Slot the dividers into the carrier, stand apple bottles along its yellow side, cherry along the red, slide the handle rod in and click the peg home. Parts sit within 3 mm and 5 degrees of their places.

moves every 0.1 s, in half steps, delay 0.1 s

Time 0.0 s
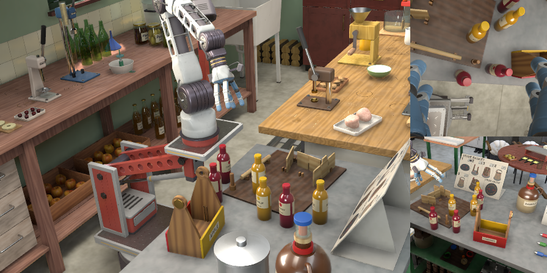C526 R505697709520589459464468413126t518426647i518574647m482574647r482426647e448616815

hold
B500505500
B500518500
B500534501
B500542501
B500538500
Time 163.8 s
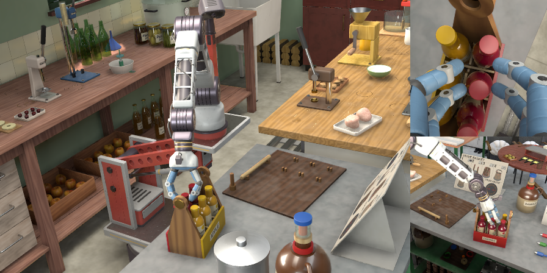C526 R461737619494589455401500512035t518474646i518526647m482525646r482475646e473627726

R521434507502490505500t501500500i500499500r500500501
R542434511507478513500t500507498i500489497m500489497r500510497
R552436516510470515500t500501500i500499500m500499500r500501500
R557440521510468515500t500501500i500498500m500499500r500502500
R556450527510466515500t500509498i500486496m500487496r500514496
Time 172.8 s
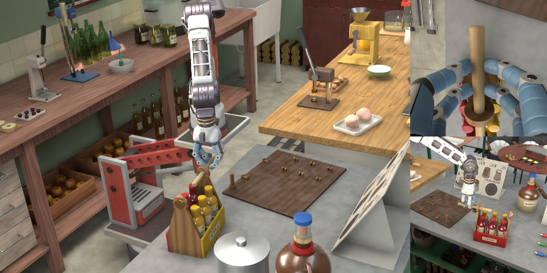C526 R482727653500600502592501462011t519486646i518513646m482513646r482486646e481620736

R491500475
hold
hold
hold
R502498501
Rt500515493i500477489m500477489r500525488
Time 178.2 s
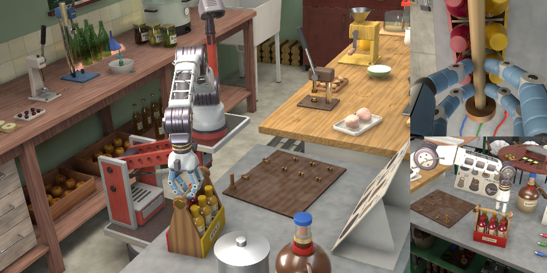C526 R464727610499600500592500461010t519488646i518514646m482514646r482489646e473650704

R499500497
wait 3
Rt500511495i500484493m500484493r500515493
Rt500501500i500499500m500499500r500501500
Rt500499500i500501500m500501500r500499500
hold
Rt500500499i500500499m500500499r500500499
Rt500499500m500500499r500499500
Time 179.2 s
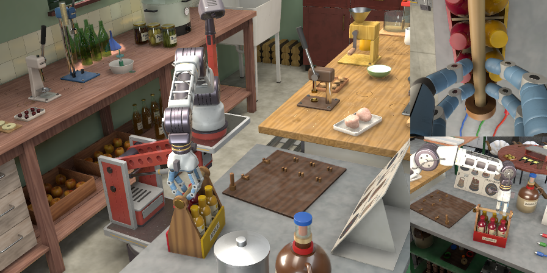C526 R464727610499600500592500461014t519486646i518516646m482516646r482487646e473650704

Rt500495500i500504500m500504500r500495500
Rt500493500i500506500m500506500r500492500
Rt500495500r500494500
Ri500502500m500502500
Ri500500501m500500501
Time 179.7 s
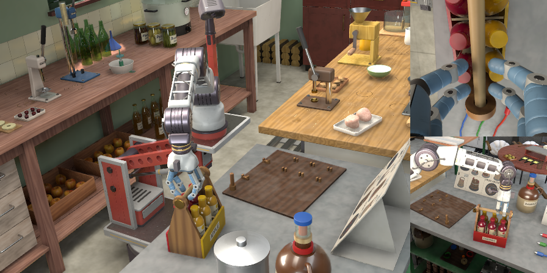C526 R464727610499600500592500461026t519479646i518521646m482522646r482479646e473650704

hold
R500488500
R500468500m500499500
R507456513498508499500
R521456534498520499500
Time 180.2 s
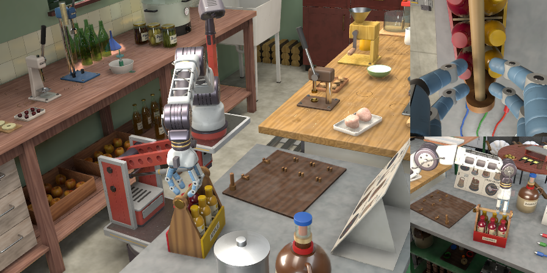C526 R464722611500600500591500459026t519479646i518521647m482521647r482479646e473648705

R532458551498530499500
R535464559499534497500
R535468563500536496500
R535472563500536496500
R535474562499536497500
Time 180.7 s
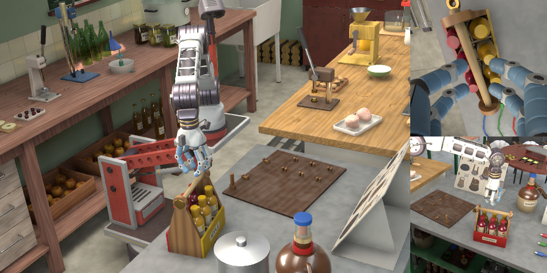C526 R473712626502600498574498433026t519479646i518521647m482521647r482479646e477631721

R534478561499536497500
R534486561500536496500
R531492561502536496500
R531498561502536496500
R529506561500536496500
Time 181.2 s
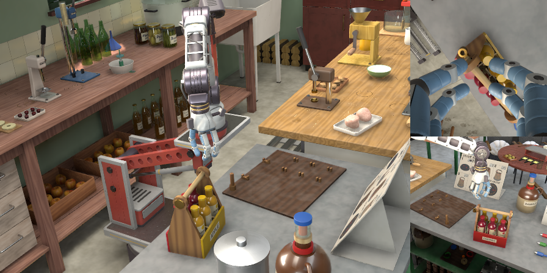C526 R482709643503600497548496412026t519479646i518521647m482521647r482479646e480620736

R527514561500536496500
R525522560502536496500
R523530560502536496500
R523538560500536496500
R521546559501536494500
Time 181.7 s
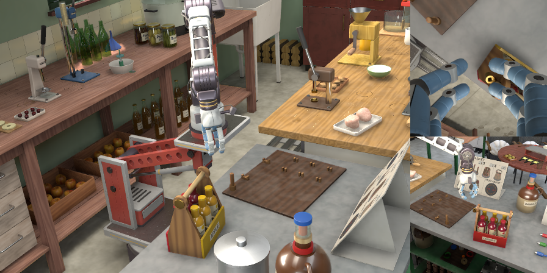C526 R489716659505600495515494401026t519479646i518521647m482521647r482479646e482614749

R519550558501536494500
R517552554502536496500
R514550550502536496500
R513550548503536495500
R512548549501534494500
